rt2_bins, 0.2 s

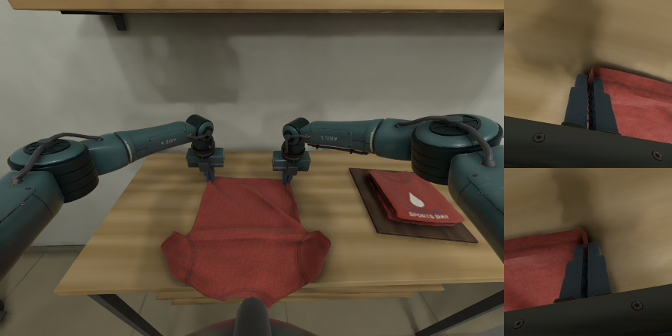R 618 -119 822, 15 1 -99, -1 -100 -1, 3. L 632 148 824, 15 1 -99, 2 -100 -1, 4. Base. Head 0 38. Camera 116 0 1269, 79 0 -62, 0 -100 0

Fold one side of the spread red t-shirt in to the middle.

0 136 129 134 127 119 133 255 133 129 134 128 120 130 241 128 128 128 128 128
